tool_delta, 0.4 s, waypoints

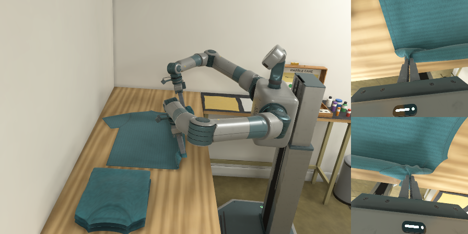R 104 858 1930, 28 96 -1, 1 0 100, 5. L 95 895 1461, 28 96 0, 1 0 100, 4. Base. Camera 977, 3 44 90, 100 -6 0

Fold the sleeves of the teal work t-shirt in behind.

R576500488500488500501 L550500491500487500502
